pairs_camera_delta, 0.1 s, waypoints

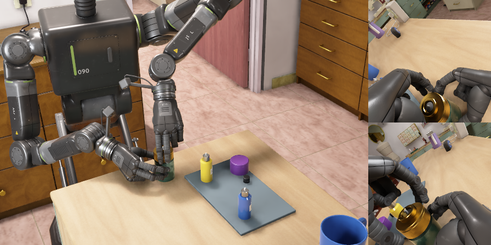R -58 118 1397, 94 19 28, 15 49 -86, 48, tips 15 12 124, 24 76 126, 6 75 125, -10 43 56, -22 42 51. L -56 76 1376, 4 86 51, -10 -50 86, 62, tips 15 -8 124, 24 -85 126, 7 -85 125, -10 -40 66, -21 -39 60. Camera 841, -4 -86 -50

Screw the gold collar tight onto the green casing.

R: position x=+0 y=+0 z=+0 rotation rx=+0.3 ry=+0.4 rz=+0.1 grip=-14 thumb thumb_x=+3 thumb_y=+12 thumb_z=-1 index index_x=-1 index_y=-6 index_z=-1 middle middle_x=+0 middle_y=-6 middle_z=-1 ring ring_x=+0 ring_y=+0 ring_z=+0 little little_x=+1 little_y=+0 little_z=+0 | L: position x=+1 y=-1 z=+0 rotation rx=-1.2 ry=-25.1 rz=-14.5 grip=+2 thumb thumb_x=+0 thumb_y=+0 thumb_z=+0 index index_x=+0 index_y=+0 index_z=+0 middle middle_x=+0 middle_y=+0 middle_z=+0 ring ring_x=+0 ring_y=+0 ring_z=-1 little little_x=+0 little_y=+0 little_z=+0
